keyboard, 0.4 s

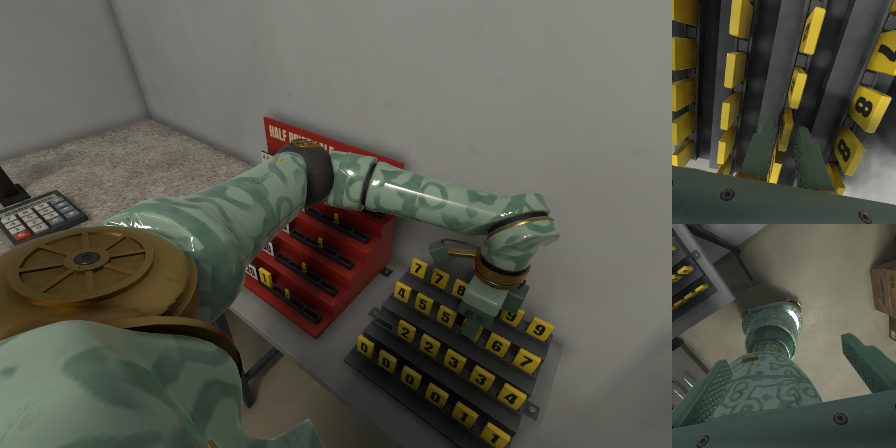R 286 125 -78, 0 100 0, 56 0 -83, 110. L 229 468 323, -1 100 -1, 62 1 78, 22. Base. Head 56 38. Camera 552, 0 62 78, 100 0 0

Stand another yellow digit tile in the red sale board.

L> x22
